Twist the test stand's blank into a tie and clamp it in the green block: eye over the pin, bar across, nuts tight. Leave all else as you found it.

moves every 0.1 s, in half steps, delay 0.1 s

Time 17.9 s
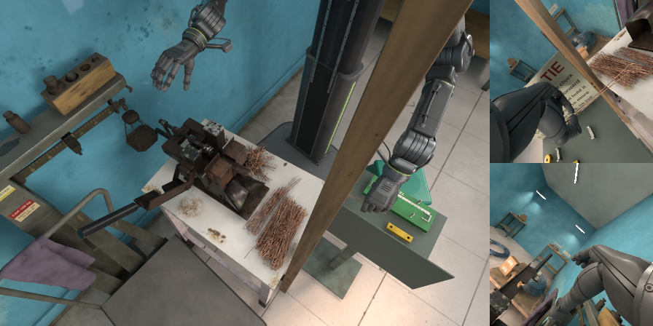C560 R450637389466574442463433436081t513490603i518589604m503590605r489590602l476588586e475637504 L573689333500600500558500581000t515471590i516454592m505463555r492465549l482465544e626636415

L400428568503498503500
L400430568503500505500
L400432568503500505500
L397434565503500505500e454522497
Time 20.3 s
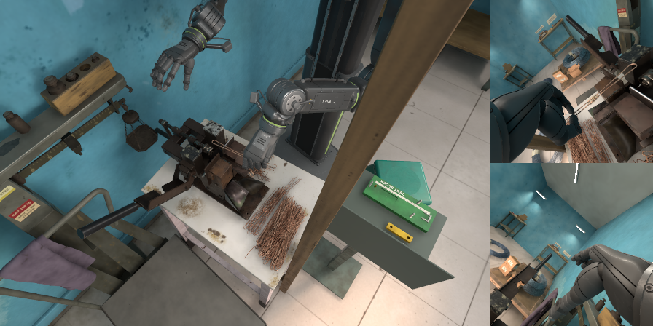C560 R450637390466574442463433436081t513490603i518589604m503590605r489590602l476588586e475637504 L499668351496600503557500582000t515471590i516454592m505463555r492465549l482465544e584644395

hold
hold
hold
L498514500500504502500
L492528500503506503500
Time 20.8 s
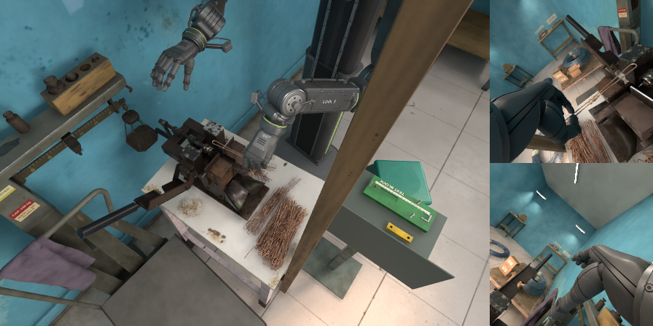C560 R450637390466574442463433436081t513490603i518589604m503590605r489590602l476588586e475637504 L499669351496600503558500582000t515471590i516454592m505463555r492465549l482465544e584644395

L488540501503508505500
L487544499503508505500
L492548500
L496552501500504502500
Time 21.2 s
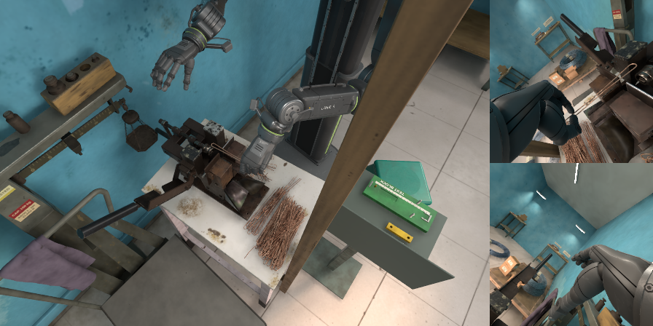C560 R450637390466574442463433436081t513490603i518589604m503590605r489590602l476588586e475637504 L497676351494600505561500579000t515471590i516454592m505463555r492465549l482465544e584644395

L499552502
L500550502
L500544502
L502534501t500497499i501502499
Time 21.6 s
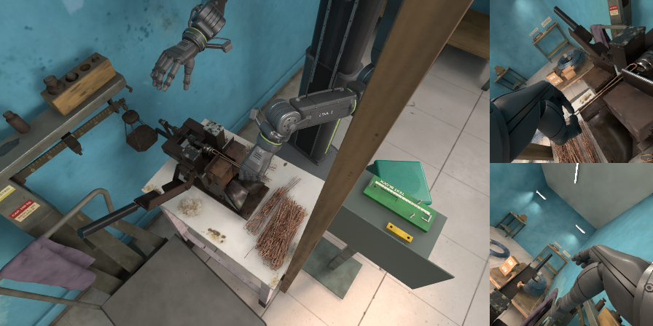C560 R450637390466574442463433436081t513490603i518589604m503590605r489590602l476588586e475637504 L497685351493600505562500579000t515471590i516454592m505463555r492465549l482465544e584644396

L502522501t500499500i500501500
Lt500501500i500499500
Lt500502500
Lt500502500i499497500
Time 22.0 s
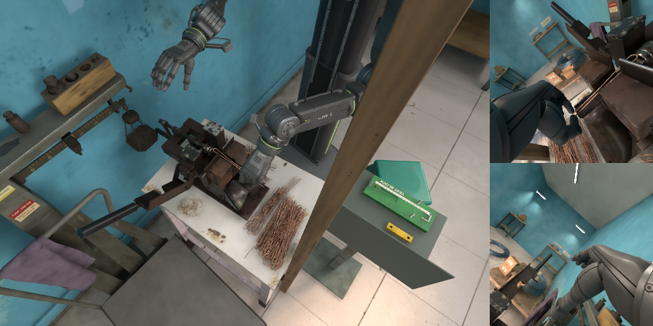C560 R450637390466574442463433436081t513490603i518589604m503590605r489590602l476588586e475637504 L497688351493600505562500579001t515472591i516453592m505463555r492465549l482465544e584645397

Lt500503500i499497500
Lt500506501i499493500m500500501r500500501l500500501
Li499494500m500500504r500501502l500500502
Lt500501500m500500505r500502503l500500502
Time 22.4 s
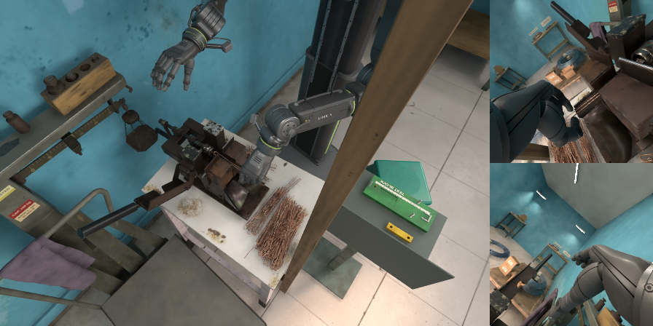C560 R450637390466574442463433436081t513490603i518589604m503590605r489590602l476588586e475637504 L497688351493600505562500579009t515477591i515447592m505463556r492466550l482465545e584645397

Lm500500505r500502503l500501504
Lm500500504r500500502l500502503
Lr500500502
Ll500500501
Ll501500501
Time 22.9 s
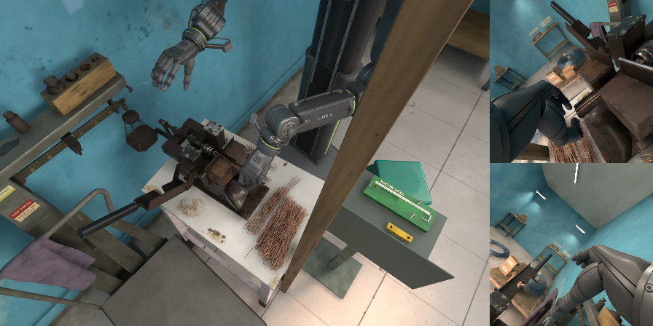C560 R450637390466574442463433436081t513490603i518589604m503590605r489590602l476588586e475637504 L497688351493600505562500579009t515476591i514445592m505464562r492467554l482467550e584645397

Lr500499501
hold
Lr500499501
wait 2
L500462502t499505500i499495500
L500424502t500502500i500497500
L499396496503494505500t499507500i499493499
